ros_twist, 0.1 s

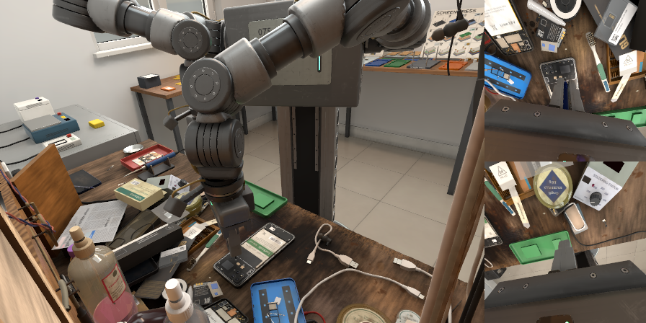R 367 -140 92, 0 0 -100, -42 -91 0, 0. L 571 -4 44, 0 0 -100, -75 -66 0, 8. Base. Camera 915 199 425, -80 -38 -47, -37 92 -11

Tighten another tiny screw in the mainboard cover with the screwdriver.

right_twist: {linear: {x: 0.000, y: 0.000, z: 0.000}, angular: {x: 0.00, y: 0.00, z: 0.00}}
right_gripper: {position: 0.000}
left_twist: {linear: {x: -0.005, y: 0.002, z: 0.000}, angular: {x: 0.00, y: -0.01, z: -2.10}}
left_gripper: {position: 0.000}
cmd_vel: {linear: {x: 0.000, y: 0.000}, angular: {z: 0.00}}
